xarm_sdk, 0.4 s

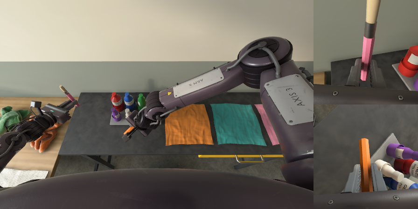R 392 113 949, 24 40 -88, 54 70 46, 18. L 504 422 994, 88 -32 -34, -34 -94 0, 15. Base. Head 0 57. Camera 124 3 1568, 54 0 -84, 0 -100 0
right.set_servo_cartesian([391.5, 112.6, 948.8, 152.3, -2.5, 143.8])
right.set_gripper_position(143)
left.set_servo_cartesian([504.3, 422.3, 994.0, 179.4, -69.9, -19.5])
left.set_gripper_position(114)
base.move(0.0, 0.0, 0.0)
head.move(0.0, 57.4)

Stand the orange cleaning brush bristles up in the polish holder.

right.set_servo_cartesian([399.2, 105.1, 960.4, 151.6, 10.0, 154.8])
right.set_gripper_position(101)
left.set_servo_cartesian([504.3, 422.3, 994.1, 179.4, -69.9, -19.5])
left.set_gripper_position(70)
base.move(0.0, -0.1, 0.0)
head.move(0.1, 57.4)
